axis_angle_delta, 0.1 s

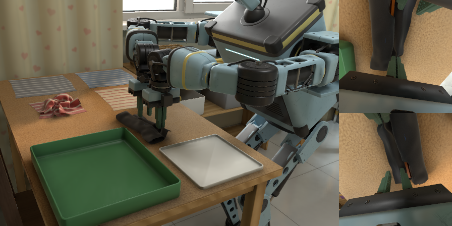R 504 -114 29, 4 2 -100, 100 -1 3, 25. L 508 3 36, 0 2 -100, -100 2 0, 2. Base. Camera 1028 847 506, -50 -77 -40, -85 53 5

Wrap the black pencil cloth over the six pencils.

right position: 0.6 0.0 -0.4; rotation: 0.07 -1.00 0.00 2.3; gripper: 1.9
left position: 0.0 0.0 0.0; gripper: 0.4
